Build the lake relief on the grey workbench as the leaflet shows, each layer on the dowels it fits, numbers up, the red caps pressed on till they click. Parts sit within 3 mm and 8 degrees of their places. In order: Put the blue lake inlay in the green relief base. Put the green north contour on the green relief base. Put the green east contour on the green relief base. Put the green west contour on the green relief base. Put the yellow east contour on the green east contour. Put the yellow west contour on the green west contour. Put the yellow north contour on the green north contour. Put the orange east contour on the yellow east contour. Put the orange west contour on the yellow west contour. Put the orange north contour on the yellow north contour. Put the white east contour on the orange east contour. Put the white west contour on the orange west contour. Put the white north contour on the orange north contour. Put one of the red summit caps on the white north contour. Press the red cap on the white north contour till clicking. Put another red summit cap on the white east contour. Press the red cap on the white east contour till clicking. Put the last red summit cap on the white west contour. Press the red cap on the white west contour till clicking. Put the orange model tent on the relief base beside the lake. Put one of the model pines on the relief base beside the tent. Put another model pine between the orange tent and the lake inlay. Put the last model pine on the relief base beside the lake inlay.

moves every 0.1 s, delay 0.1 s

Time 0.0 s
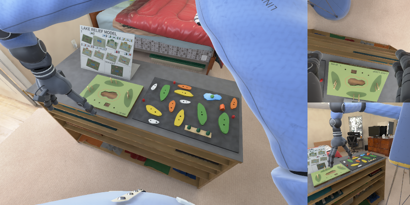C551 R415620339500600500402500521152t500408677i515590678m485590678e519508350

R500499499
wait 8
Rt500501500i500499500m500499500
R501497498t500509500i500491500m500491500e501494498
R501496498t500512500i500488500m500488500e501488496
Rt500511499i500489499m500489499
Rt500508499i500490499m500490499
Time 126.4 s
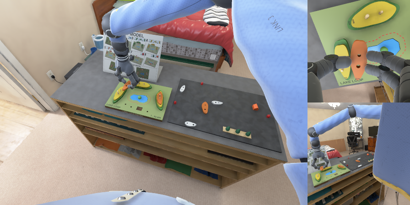C551 R459655407500600499585499448026t500474659i515523660m485523661e547521358

R467509496501491501500
R485511498501495501500
R496507498e496512502
Rm500495497e500509502
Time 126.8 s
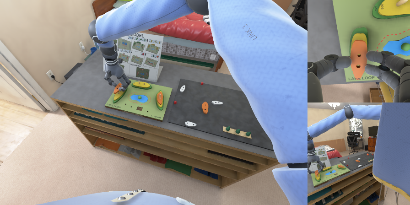C551 R447660406500600500591500458026t500474659i515523660m485523661e534525357

hold
R501498499500500500500
hold
hold
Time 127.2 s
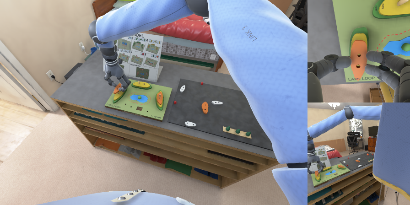C551 R447660406500600500591500458026t500474659i515523660m485523660e533526357

hold
R500499499
hold
R501499499
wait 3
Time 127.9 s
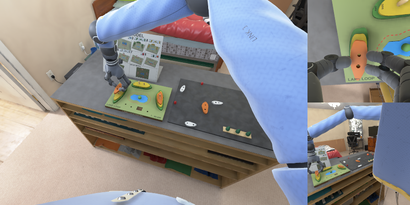C551 R447660406500600500591500458026t500474659i515523660m485523660e534526357

R500500497
R499502496499500500500
R499504497
R500505498
R500505499
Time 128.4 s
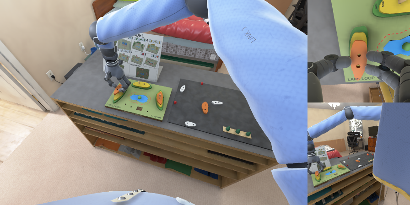C551 R447661405500600499591500458026t500474659i515523660m485523660e533527357

R500505499
R500505499
R500505499
R500506499
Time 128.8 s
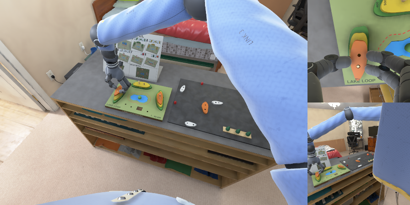C551 R447664405500600499591500458026t500474659i515523660m485523660e533529358

R500507499
R500507499e503512502
R500506499e505516503
Re503512502
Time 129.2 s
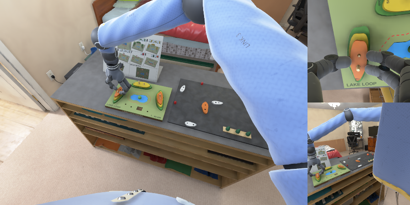C551 R447667405500600499591500458026t500474659i515523660m485523660e533532358

hold
hold
hold
Rt500503499i500498500m500497499
Rt500499500i500499500m500499500
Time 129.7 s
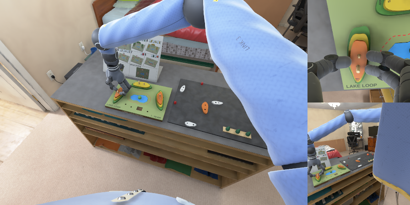C551 R447668405500600499591500458026t500474659i515523660m485523660e534534359

Rt500498500i500502500m500502500
Rt500497500i500503500m500503500
Rt500496500i500505500m500505500
R500499499
Rt500499500
hold
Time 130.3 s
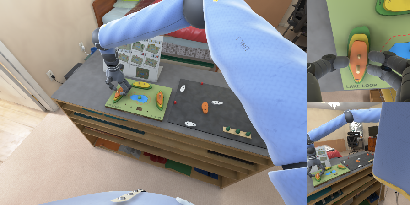C552 R447668405500600499591500458035t500470659i515528660m485528660e534534358

R502494498
R505484498
R517477496500499501500
R535477493
R549483490500498500500
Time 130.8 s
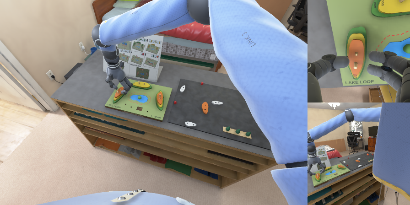C552 R450663404500600499591500458035t500470659i515528660m485528660e538530358

R555489489500498500500
R557494489500498500500e551486498
R557497489499498499500
R556497489499498499500
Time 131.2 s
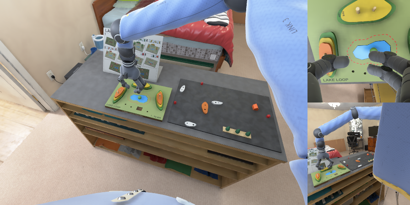C551 R471658400499600500592501460035t500470659i515528660m485528660e560522358

R555499489499498500500
R556499489500498500500
R556499490500498499500
R556499490499498499500e545491487
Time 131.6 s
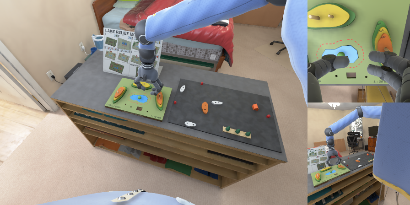C551 R495658396499600500593501463035t500470659i515528660m485528660e582518355

R555499489499498499500
R554499489
R555499489500498499500
R555498490500498500500
